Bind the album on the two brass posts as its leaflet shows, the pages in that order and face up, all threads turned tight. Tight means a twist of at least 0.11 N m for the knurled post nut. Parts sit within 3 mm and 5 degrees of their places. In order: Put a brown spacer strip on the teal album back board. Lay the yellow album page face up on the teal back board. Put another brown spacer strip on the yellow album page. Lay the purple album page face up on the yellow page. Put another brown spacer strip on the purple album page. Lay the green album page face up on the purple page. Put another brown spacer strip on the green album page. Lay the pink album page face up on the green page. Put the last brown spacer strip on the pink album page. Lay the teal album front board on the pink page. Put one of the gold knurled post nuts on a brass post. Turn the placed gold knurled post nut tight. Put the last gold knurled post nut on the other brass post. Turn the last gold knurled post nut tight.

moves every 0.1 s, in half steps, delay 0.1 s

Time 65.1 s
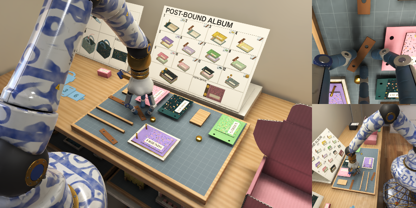C538 R484650433500600500591500542031t500476646i521512646m479512646e461530380

hold
Rt500499500
hold
Rt500505500i496498500m504498500
R500498500t500504500
Rt500505500i496498500m504498500
Rt500505500i496498500m504498500
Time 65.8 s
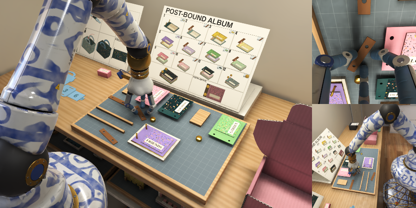C538 R484650433500600500591500542026t500479647i518511647m482511646e461530380

Rt500505500i496498500m504498500
Rt500505500i496497500m504498500
Rt500505500i496497500m504497500
Rt500505500i498498500m499500500
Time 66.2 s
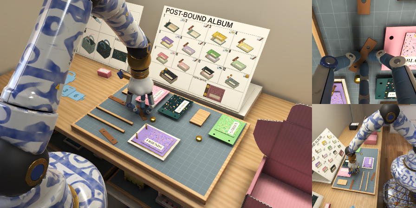C538 R484650433500600500591500542017t500484647i514509647m486509647e461530380

R500500500t500506500i500499500
R500500500t500501499i497497498m503498499
Rt500504497i493494496m508495497
R500500500t500505496i491494495m509494496
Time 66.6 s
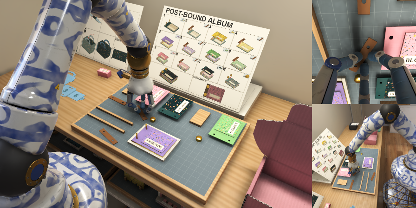C538 R484649433500600500591500542014t500488647i513509648m486509647e461529380

Rt500506497
hold
Ri497495498
hold
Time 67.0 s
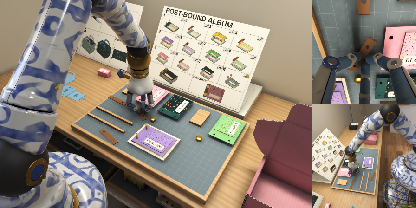C538 R484649433500600500591500542007t500486647i507508645m492507645e461529380

hold
R500490500
R501478498500504500500
R501460498500516500500
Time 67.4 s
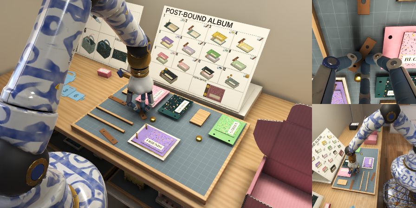C538 R484648433500600500591500541007t500486647i507507645m492507645e461529380

R501448494500530500500
R504450472500544500500
R508460449500556500500
R513478432499562502500
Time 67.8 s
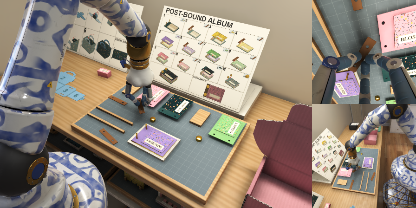C538 R484638429500600500599500517007t500486647i507507645m492507645e457523375

R515496424499564502500
R515506419499564502500
R514506421500562500500
R511504431498554499500
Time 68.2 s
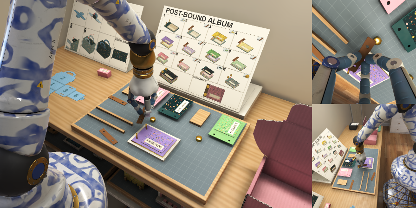C538 R488637413500600501595501470007t500486647i507507645m492507645e455517367

R509504443497542501500
R506504460499526502500
R506502473500514500500
R503500486498506499500
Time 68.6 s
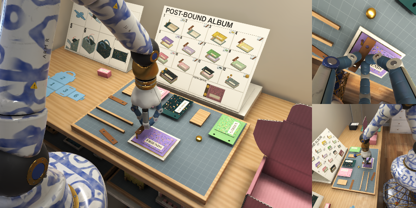C538 R490638402499600501584501445007t500486647i507507645m492507645e454514363

hold
hold
hold
R497500501
R494502503
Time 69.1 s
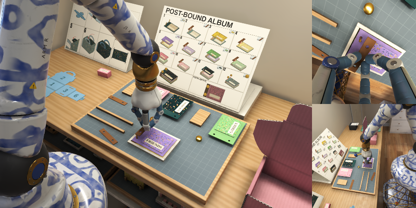C538 R490638401500600500583500444007t500486647i507507645m492507645e454514362

R491502504
R490500506
R490500506
R491502504
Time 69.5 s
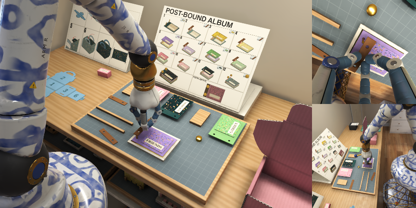C538 R488639402500600500583500444007t500486647i507507645m492507645e453514363

R492506502
R495508502
R497510501
R500510500
